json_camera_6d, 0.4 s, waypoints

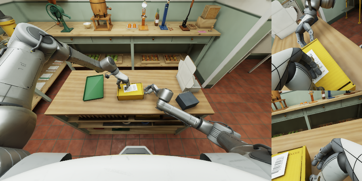R 84 7 787, -67 30 68, 35 -68 65, 21, tips 16 34 133, 25 71 135, 7 71 135, -12 71 131. L -108 -21 758, -14 69 71, -99 -8 -13, 27, tips 15 -28 134, 26 -71 135, 7 -71 135, -11 -43 71. Base. Head 0 52. Camera 1474, 0 -61 -79
{"right": {"position": [0.084, 0.007, 0.787], "rotation": [-0.653, -0.672, -0.349, 0.348, -0.676, 0.650], "gripper": 0.021, "thumb": [0.016, 0.034, 0.133], "index": [0.025, 0.071, 0.135], "middle": [0.007, 0.071, 0.135], "ring": [-0.012, 0.071, 0.131]}, "left": {"position": [-0.108, -0.021, 0.758], "rotation": [0.032, 0.721, -0.692, -0.989, -0.076, -0.125], "gripper": 0.027, "thumb": [0.015, -0.028, 0.134], "index": [0.026, -0.071, 0.135], "middle": [0.007, -0.071, 0.135], "ring": [-0.011, -0.043, 0.071]}, "base": [0.000, 0.000, 0.000], "head": [0.001, 0.909]}

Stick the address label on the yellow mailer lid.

{"right": {"position": [0.082, 0.007, 0.788], "rotation": [-0.652, -0.673, -0.350, 0.348, -0.675, 0.651], "gripper": 0.028, "thumb": [0.015, 0.026, 0.135], "index": [0.025, 0.071, 0.135], "middle": [0.007, 0.071, 0.135], "ring": [-0.012, 0.071, 0.131]}, "left": {"position": [-0.072, -0.028, 0.771], "rotation": [0.064, 0.719, -0.692, -0.973, -0.111, -0.205], "gripper": 0.034, "thumb": [0.014, -0.028, 0.134], "index": [0.026, -0.075, 0.136], "middle": [0.007, -0.081, 0.138], "ring": [-0.011, -0.043, 0.071]}, "base": [0.000, 0.000, 0.000], "head": [0.000, 0.906]}
